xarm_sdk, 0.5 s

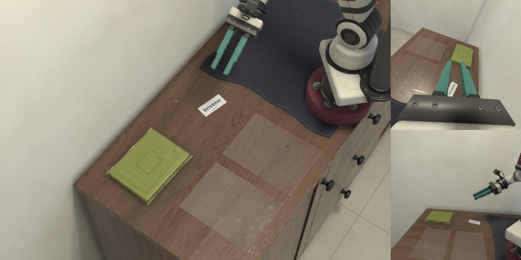R 313 -8 192, 57 65 -50, 80 -57 17, 21. Camera 485 925 1415, -6 -53 -85, -99 15 -2
arm.set_servo_cartesian([312.7, -7.8, 192.2, 161.4, -58.2, 70.5])
arm.set_gripper_position(228)

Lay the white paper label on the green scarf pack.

arm.set_servo_cartesian([269.2, -67.7, 91.6, 173.9, -51.0, 60.9])
